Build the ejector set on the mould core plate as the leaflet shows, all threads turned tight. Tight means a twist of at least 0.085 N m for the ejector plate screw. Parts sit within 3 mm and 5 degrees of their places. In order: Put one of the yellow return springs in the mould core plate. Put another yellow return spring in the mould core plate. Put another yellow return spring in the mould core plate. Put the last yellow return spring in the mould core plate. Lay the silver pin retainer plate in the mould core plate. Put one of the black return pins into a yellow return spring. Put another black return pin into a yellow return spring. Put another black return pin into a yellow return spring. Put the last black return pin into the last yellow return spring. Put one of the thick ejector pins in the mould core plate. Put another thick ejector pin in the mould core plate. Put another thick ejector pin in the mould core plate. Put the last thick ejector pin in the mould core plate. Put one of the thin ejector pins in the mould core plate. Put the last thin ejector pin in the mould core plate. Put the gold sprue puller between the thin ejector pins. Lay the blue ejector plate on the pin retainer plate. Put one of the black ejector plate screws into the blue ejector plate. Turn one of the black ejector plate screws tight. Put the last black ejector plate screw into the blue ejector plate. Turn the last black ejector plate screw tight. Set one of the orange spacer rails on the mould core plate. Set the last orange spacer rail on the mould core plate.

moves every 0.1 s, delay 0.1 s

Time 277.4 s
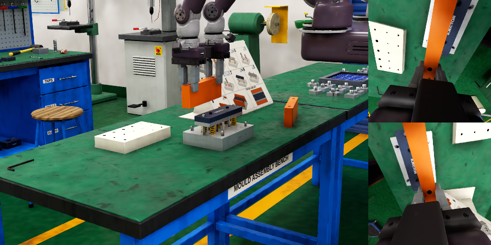C514 R523578689499600500418499557030e574473676 L503579656501600499582499443030e537466627

R510514513 L502515516500505501500
R505525506 L501525506
R504527500500500500500 L501527499
R503520499 L500520498
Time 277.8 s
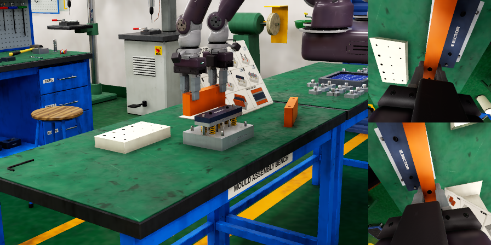C514 R526588694499600500422499563030e574478681 L504589663501600499578499438030e537475634

R503508500 L501508498
R504498500
hold
hold
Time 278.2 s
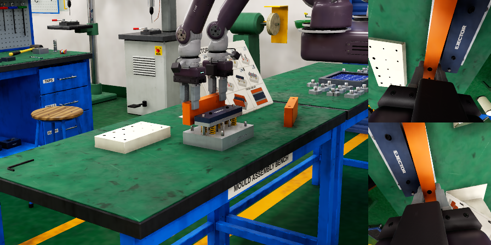C514 R526593694499600500422499563030e572484681 L504595663501600500578499438030e535480635

R501495502500498500500 L501495499500498501500
R500498503500496500500 L501496499500496501500
R501501502 L501499499
R502502501501499500500 L501501499
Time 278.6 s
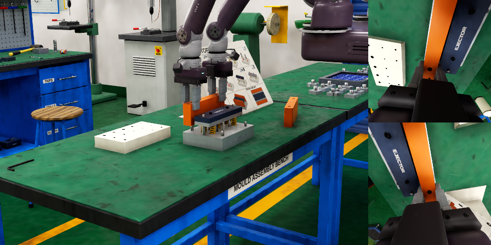C514 R525594694499600500420499560030e572485681 L504596662500600499580499440030e535481635

R503503500 L501502499
R503504500 L501502499
R504505500 L502504499
R504505500 L502504499
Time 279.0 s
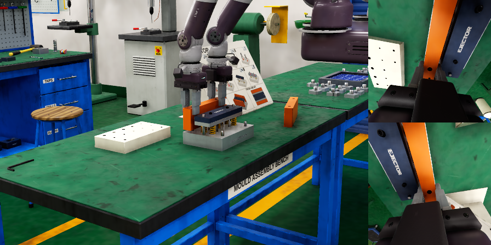C514 R525598694499600501420498560029e572488682 L504600662500600500580500440030e535484636

R504501500 L501500499
hold
hold
R504502500500500500510 L501501499500500500510
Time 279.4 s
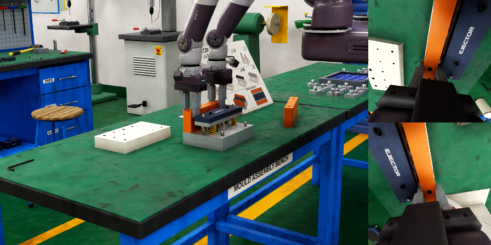C514 R525600694499600501420499560030e571490682 L504601662500600499580500440030e534486636

R504502500500500500504 L501501499500500500503
R504495499 L501494499
R501481499 L502481499
R502470499 L503470500
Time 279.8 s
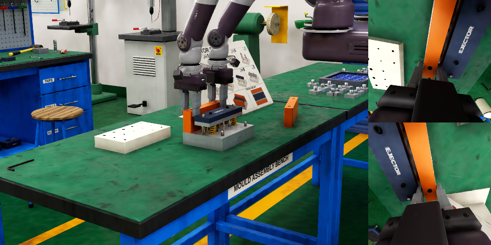C514 R526598695498600501420498560034e571490682 L504599662500600500580500440033e534486636

R503466500 L504465500
R509472504500499499518 L509471503500499500519
R517484511500498499500 L519484510500498500500
R526494518500497499500 L529494516499497499500
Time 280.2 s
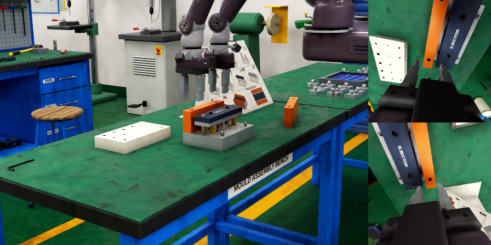C514 R528586696499600501420498559051e574479682 L506587663499600500581501441052e537475634

R531498523500496500500 L536498521499497499500
R535500524500496500500 L540500522500496500500
R536500524500496500500 L541500522501496500500
R536499524500496499500 L541500521500496499500
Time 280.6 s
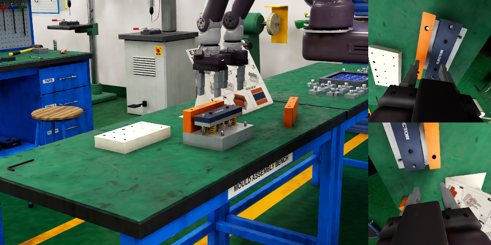C514 R541586706498600501416498555052e579473688 L521587672499600499584500446052e546472640

R536499523500497499500 L540500522500496499500
R535500523500497500500 L540500522501497499500
R535500524500496500500 L540500522501497499500
R535500524501496499500 L540500522500496500500
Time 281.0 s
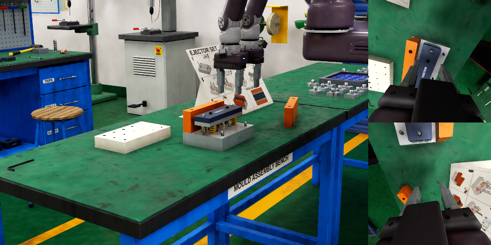C514 R556586716498600500414498550052e587469696 L538587682500600499587500450052e556472647

R535500524501496499500 L540500522500496500500
R535500524500496500500 L540500522501496499500
R534500524500496500500 L540500522501496499500
R534500523501496499500 L540500522501496499500
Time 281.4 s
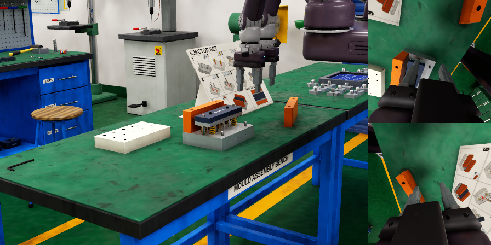C514 R572587727498600500411498545052e595467705 L555588692499600499590500456052e567473652

R534500523501496499500 L540500522501496499500
R534500523500497499500 L540500521501497499500
R534500524500497500500 L540500521500497499500
R534500524501496500500 L539500522500496499500
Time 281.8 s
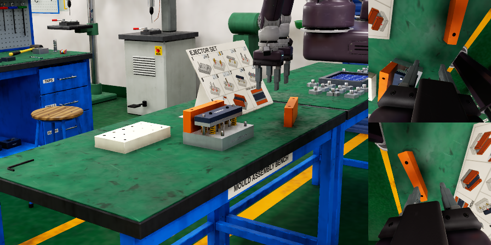C514 R586587738498600500408499540052e604467713 L573588701500600499592500460052e578476657

R534500523501496499500 L539499522501496500500
R531500521501497499500 L536499519501497500500
R525499517501497500500 L529500515501497499500
R516499510 L519500510
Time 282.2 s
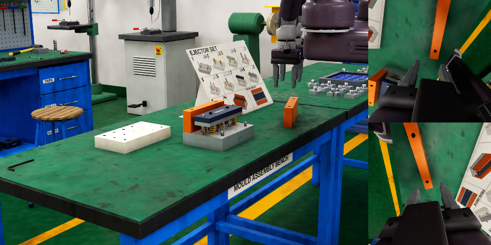C514 R601588748498600500406498535052e614467720 L589588711499600499594500466052e588481661

R507499504500499499500
hold
L500499498
hold
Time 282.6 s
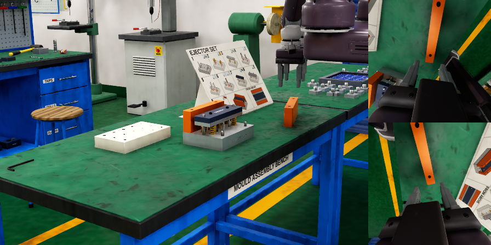C514 R604588750499600500406499533052e617468722 L592588713500600500594500467052e591483662

hold
R500511499501499500500 L501511498500499500500
R499523498501498500500 L500524497500498500500
R499529498501498500500 L500531497500497500500
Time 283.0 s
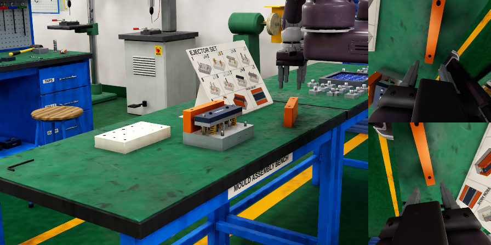C514 R604591750499600501405499533052e616469723 L592592712500600499595500468052e591485662

R499530499501498500500 L500532497500497500500
R500528498 L500529497
R500524497 L500525498
R500520498 L501521498
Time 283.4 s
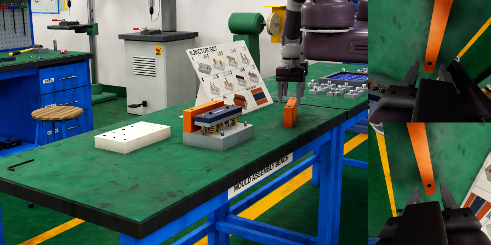C514 R603604750499600501405499530052e614481726 L592605712500600499596499471052e591496664

R500517499 L501518498
R500509499 L500510499
R500502499
hold
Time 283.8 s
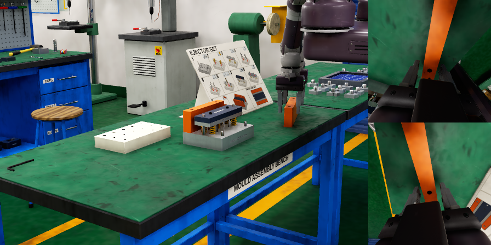C514 R603611750499600501405499530052e613488728 L592612712500600499596500471052e591504664

R501499498500500500460 L500499498500500501460
R501499498500500500460 L500499498500500501460
R500499499500500500466 L501499498500500500460
hold
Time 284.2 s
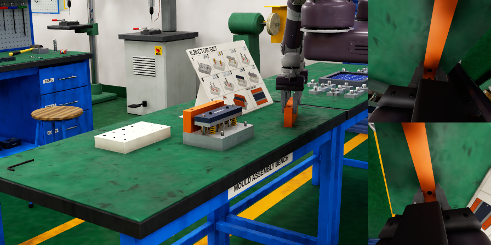C514 R603611750499600501405499530030e613488728 L592612712500600499596500471030e591504664

hold
hold
R500490499 L500491498
R499481498 L499481497
R495467495 L495467494
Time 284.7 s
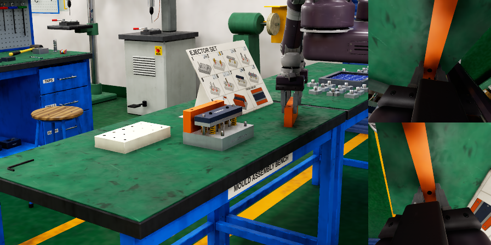C514 R603610749499600501405499531030e613487727 L592611712500600499595500470030e591503664

R490458487 L490459487
R484464477501502500500 L480459477500502500500
R479469468501505500500 L472469470500505500500
R476479466501506500500 L467481468500505500500
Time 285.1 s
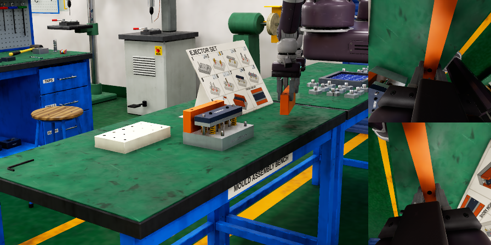C514 R598597742499600500406499533029e611475722 L586598705500600498594500467029e588488662

R473486466501505500500 L466487467499504501500
R474489466500504500500 L467490466498503501500
R475488465501504500500 L468490466499503501500
R476488464501504500500 L468490464499504501500
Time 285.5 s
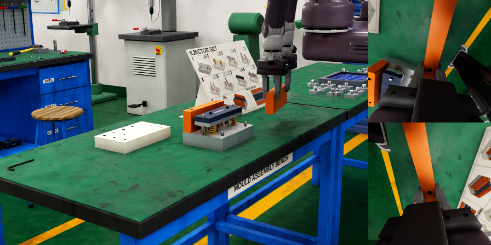C514 R586594728499600501409499541030e602470712 L571595692500600500591500459029e579477656

R476488464501504500500 L467489464499503501500
R475489464500504500500 L467490464498503501500
R475489465500504500500 L467490465498503501500
R475489465501504500500 L466490465499503501500
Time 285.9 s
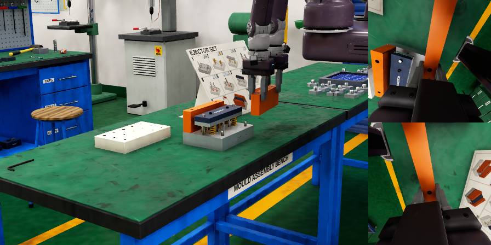C514 R575591712499600501412499548030e594468700 L558592677500600500588500452030e569472650

R476488465501504500500 L466490465499503501500
R477489464500504500500 L467490464499503501500
R477489464501503500500 L467490464498503501500
R477489464501503500500 L467491464498503501500
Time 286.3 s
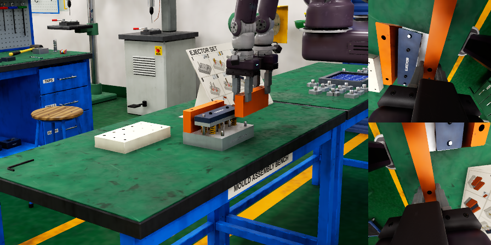C514 R563589697499600501416499555030e587467688 L543590664500600500584500446030e558467642

R477489465500504500500 L467491465499503501500
R479490466500504500500 L468492467499503501500
R482493470500504500500 L471495470499503501500
R488502480 L479502479499501501500
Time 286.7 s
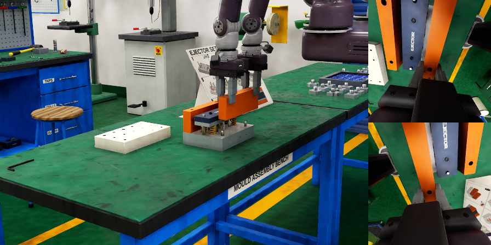C514 R551587682499600502421498561030e582467676 L530588650500600500580500439030e548465633

R496508490 L490509488
R502505498 L496506496
hold
hold
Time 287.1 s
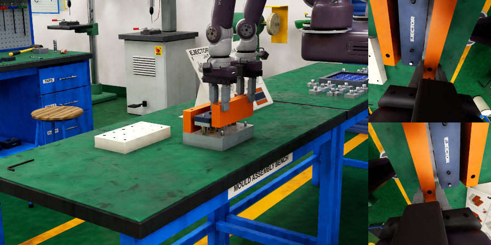C514 R548592677500600501422499562030e579472672 L526593646500600500579500438030e543469631

L500494498
R505494501
R505497501500498500500 L501498497499497501500
R507501501500497500500 L503501496499496501500
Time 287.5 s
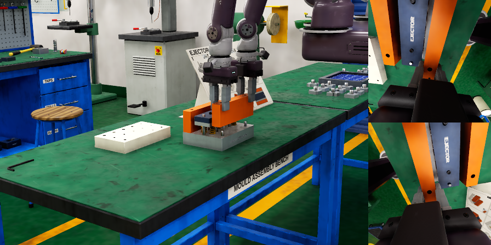C514 R548592677499600501421499562030e579471672 L526593646500600500579500439030e543468630

R507503501 L503503497
R506503501501499499500 L501503498
R505502502 L500503499
R505502502 L499502499
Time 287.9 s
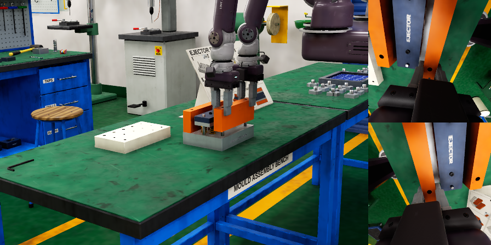C514 R549595677499600501420499560030e578474672 L527596645500600499580500440030e543471631

R505502501 L499502499
R505503501 L499503499
R505504501 L500504499
R505503501 L500503499
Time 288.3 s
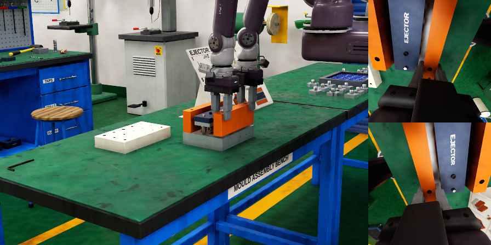C514 R548599677499600501420499560030e577477672 L527600645500600499580500440030e542474632

R505499501 L500500499
R505498501
hold
hold
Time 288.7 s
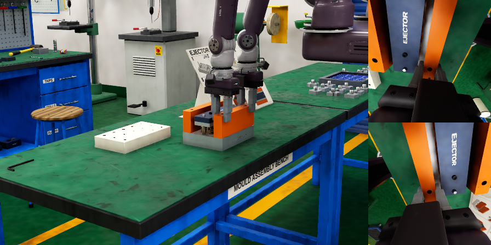C514 R548600677499600501420499560030e576479672 L527601645500600499580500441030e541476633

R505503501500499500510 L500503499500499500510
R505503501500499500504 L500503499500499500504
R502495501 L500496500500499501500
R502482500 L500484500
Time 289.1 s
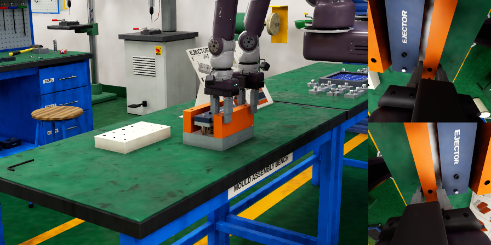C514 R549601677499600501420499559034e576480673 L527602645500600499581500441034e541477633

R502470499501500500500 L502472499
R502463499 L503463499
R501460499 L502459499
R500460500 L501459500
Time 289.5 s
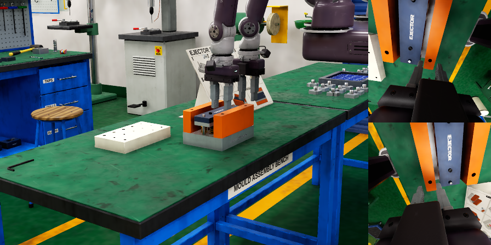C514 R550588677499600502420498559034e580470672 L527589645499600500581501441034e544467630

R500465500500500499526 L501465500499500499526
R500472500 L501473500
R500482500 L501482500
R501492500
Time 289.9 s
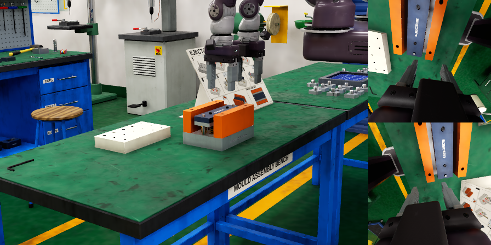C514 R549575677499600502419498559060e586459671 L527576645499600499581500441060e549456625

L501497500500500500500
hold
L501499500
hold
hold
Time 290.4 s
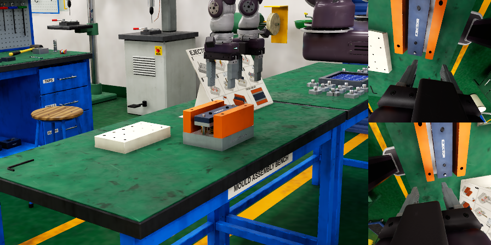C514 R549574677500600502420499559060e586458671 L527575645500600499581500441060e549454625

hold
hold
R501498500
hold
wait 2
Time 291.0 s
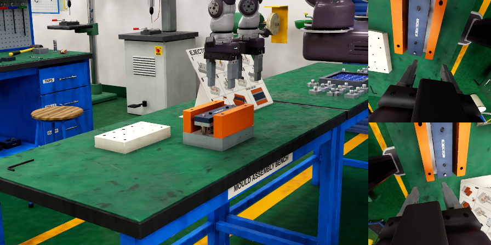C514 R549574677500600502420499559060e586458671 L527575645500600499581500441060e549454625

hold
hold
hold
hold
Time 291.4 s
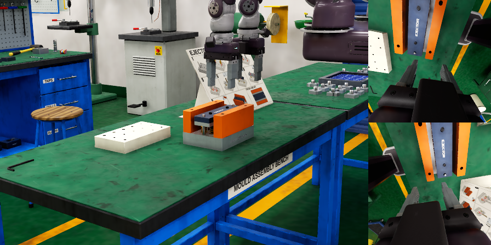C514 R549574677500600502420499559060e586458671 L527575645500600499581500441060e549454625

hold
hold
hold
hold
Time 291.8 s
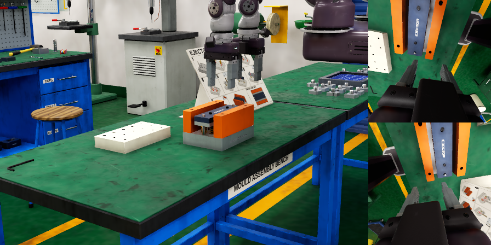C514 R549574677500600502420499559060e586458671 L527575645500600499581500441060e549454625

done
